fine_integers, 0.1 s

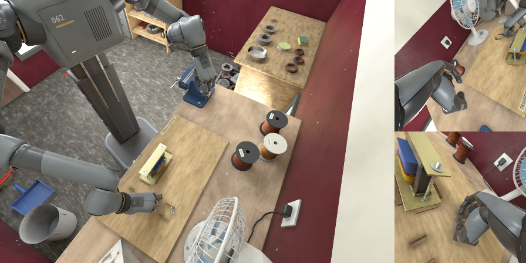R 642 -220 13, 1 2 -100, 66 75 2, 10, tips 17 28 107, 26 65 109, 6 44 75, -13 40 67. L 506 207 230, 0 0 -100, -97 26 0, 9, tips 17 -28 108, 26 -65 109, 6 -43 74, -13 -40 67. Camera 840 -206 790, -32 40 -86, 72 69 5
64248,-22008,1332,11052,29390,285,1003,1713,2799,10730,2564,6549,10913,560,4356,7485,-1310,4009,6651,50617,20743,23034,19089,-24944,-18,935,1737,-2818,10798,2558,-6476,10893,560,-4330,7425,-1308,-3999,6676

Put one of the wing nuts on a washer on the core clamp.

64250,-21997,1370,11054,29383,279,564,1713,3299,10730,2464,6049,10913,560,4357,7496,-1329,4006,6661,50619,20743,23030,19090,-24942,-18,936,1731,-2829,10801,2495,-6406,10890,560,-4331,7437,-1321,-3999,6615
